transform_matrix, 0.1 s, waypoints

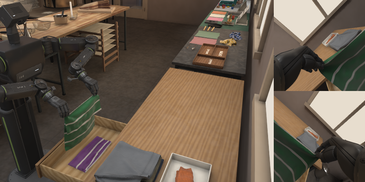R 516 -133 1075, 32 1 -95, 95 2 32, 0, tips 14 43 101, 20 48 106, 2 43 105, -11 38 102, -23 41 91. L 520 117 1075, 32 -1 -95, -95 4 -32, 0, tips 10 -35 105, 18 -42 105, 3 -43 107, -11 -38 102, -24 -40 92. Base. Camera 1337 -917 1836, -39 78 -49, 89 46 1
right matrix: -0.027 0.948 0.317 0.516 1.000 0.025 0.011 -0.133 0.003 0.317 -0.948 1.075; gripper: 0.000; thumb: 0.014 0.043 0.101; index: 0.020 0.048 0.106; middle: 0.002 0.043 0.105; ring: -0.011 0.038 0.102; little: -0.023 0.041 0.091
left matrix: -0.047 -0.948 0.316 0.520 -0.999 0.045 -0.015 0.117 0.000 -0.316 -0.949 1.075; gripper: 0.000; thumb: 0.010 -0.035 0.105; index: 0.018 -0.042 0.105; middle: 0.003 -0.043 0.107; ring: -0.011 -0.038 0.102; little: -0.024 -0.040 0.092
base: 0.000 0.000 0.000

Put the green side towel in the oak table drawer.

right matrix: -0.024 0.942 0.335 0.511 1.000 0.022 0.011 -0.130 0.003 0.335 -0.942 1.051; thumb: 0.017 0.064 0.088; index: 0.016 0.028 0.097; middle: 0.004 0.036 0.101; ring: -0.011 0.039 0.102
left matrix: -0.048 -0.943 0.328 0.515 -0.999 0.047 -0.011 0.118 -0.005 -0.328 -0.944 1.051; thumb: 0.017 -0.072 0.086; index: 0.015 -0.021 0.095; middle: 0.004 -0.031 0.101; ring: -0.011 -0.039 0.102
base: 0.000 0.001 -0.001
